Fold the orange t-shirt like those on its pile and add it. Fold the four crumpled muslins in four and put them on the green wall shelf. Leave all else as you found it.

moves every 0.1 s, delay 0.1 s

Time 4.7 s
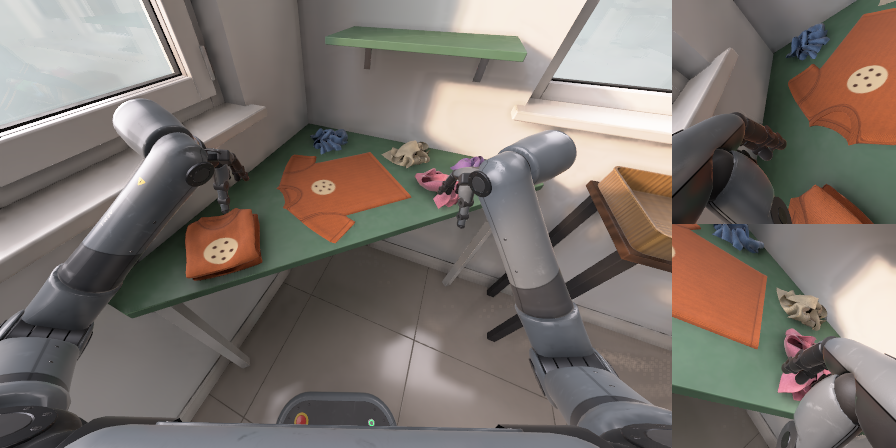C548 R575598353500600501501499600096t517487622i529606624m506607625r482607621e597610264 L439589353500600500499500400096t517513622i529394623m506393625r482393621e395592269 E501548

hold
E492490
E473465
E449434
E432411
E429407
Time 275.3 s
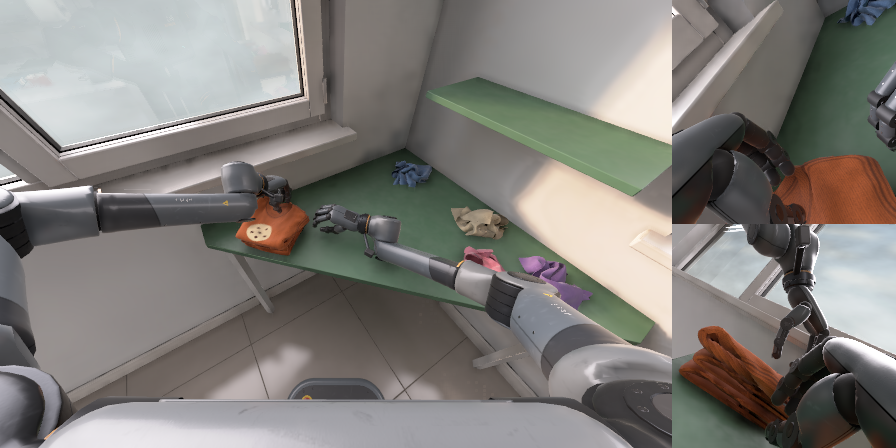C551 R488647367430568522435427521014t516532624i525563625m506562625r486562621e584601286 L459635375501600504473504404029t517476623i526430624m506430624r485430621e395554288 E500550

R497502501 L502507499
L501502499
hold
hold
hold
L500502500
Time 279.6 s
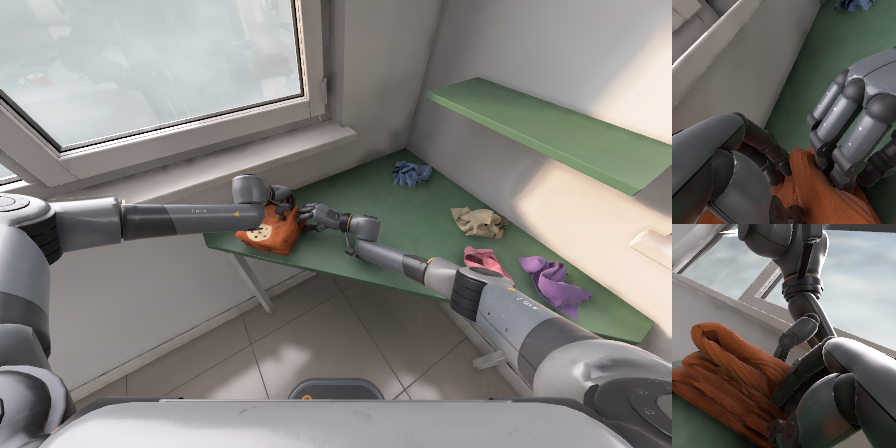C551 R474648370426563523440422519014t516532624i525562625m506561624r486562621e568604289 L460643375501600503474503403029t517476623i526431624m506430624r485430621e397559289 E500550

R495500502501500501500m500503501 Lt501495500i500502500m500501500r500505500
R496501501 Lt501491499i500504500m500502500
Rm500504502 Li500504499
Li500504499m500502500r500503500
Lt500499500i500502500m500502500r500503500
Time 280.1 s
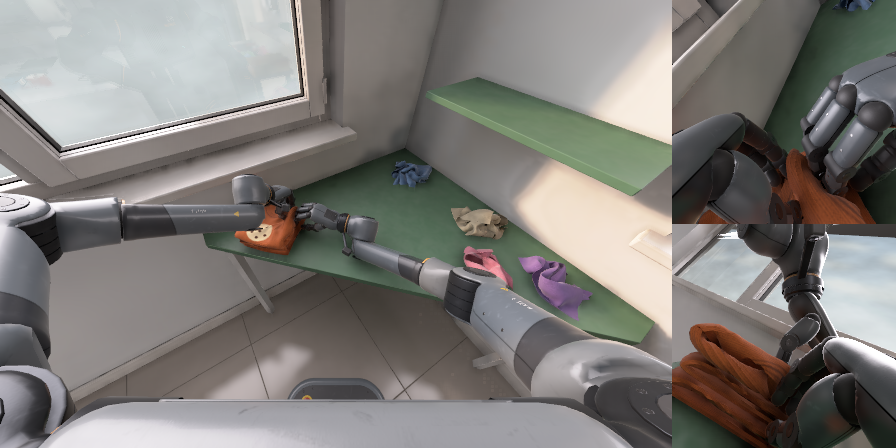C551 R472648370425562524441421518014t516531624i525562625m506562624r486562621e566604289 L460643375501600503474503403019t517469622i525434624m506432624r486435621e397559289 E500550

Lt500502500i500500501m500501500
Lt500502501r500502500
R501501500 L499500500i500499500r500501500
R503500499 L499498500t500503501i500498500m500498500r500497500
R507500498499500499500 L498496500t500506500i500496500m500497500r499492500
R511500496 L498494500t500506500i500496500m500496500r499492500
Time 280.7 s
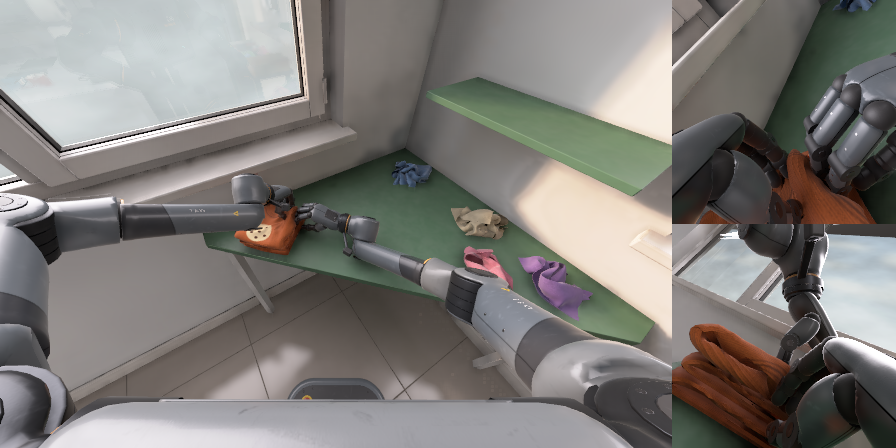C551 R474648370425562523440422519015t516531624i525562625m506564625r486562621e569604289 L460642375501600503474503403024t517473623i525433625m506432624r486435621e397559289 E500550

R515500495499500499500m500499500 L499491500t500505500
R517499494m500498499 L500488500
R518499494500500499500 L500487500
R518499494 L500487500501500500500
R518497494 L501486500
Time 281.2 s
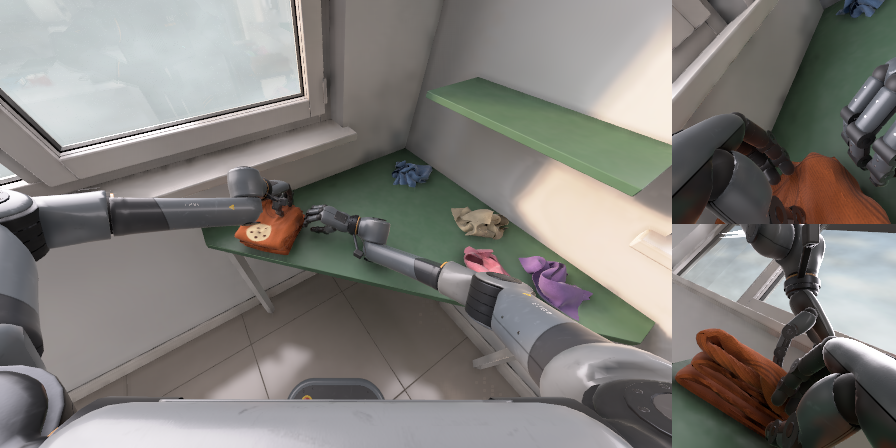C551 R483648367427564523439423519015t516531624i525562625m506562625r486562621e578604286 L459636375501600504474504404031t517477623i526430625m506429624r485430621e395556288 E500550

R518496494 L503485499501500499500
R517494495500500500500 L503485499502500499500e498490499
R515494495500501500500 L503487499e498493498
R511495496 L503490499501500500500e499496500
R508497497 L502492498501500500500
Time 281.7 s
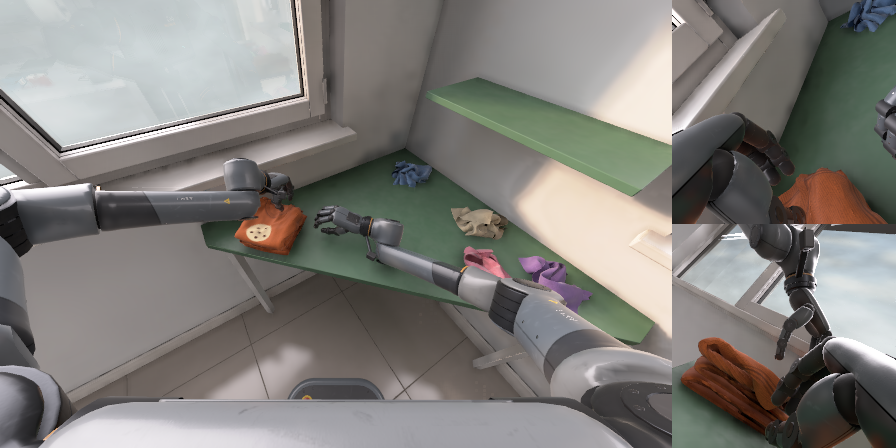C551 R491645364427564524439423520015t516531624i525562625m506562625r486562621e587603282 L461629375502600506474506404031t517477623i526430625m506429624r485430621e394552287 E500550

R505498498 L501494499
hold
hold
hold
R504498498499502499500t500495500i500505500m500505500r500505500 L501499500500501500500t500505500i501494500m500495500r499494500
R510495496499505497500t500491500i501508500m500508500r499508500 L502498499501502500500
